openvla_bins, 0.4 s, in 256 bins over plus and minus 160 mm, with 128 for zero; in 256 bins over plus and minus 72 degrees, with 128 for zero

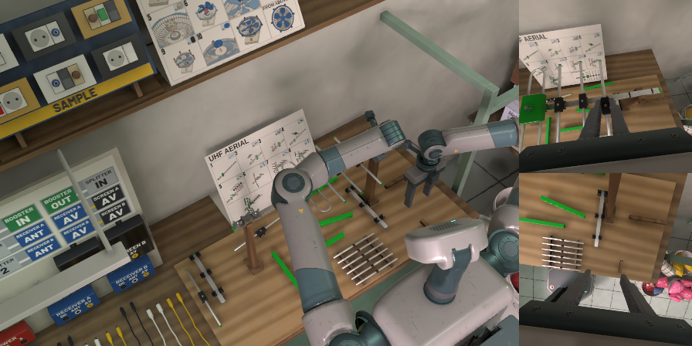R 519 80 1763, 6 63 77, 84 -45 30, 70. L 320 -47 1748, -17 23 96, 85 -45 26, 19. Base. Camera 1666, -6 -64 -77

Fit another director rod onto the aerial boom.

128 128 128 128 128 128 139 125 121 135 128 126 128 1 128 128 128
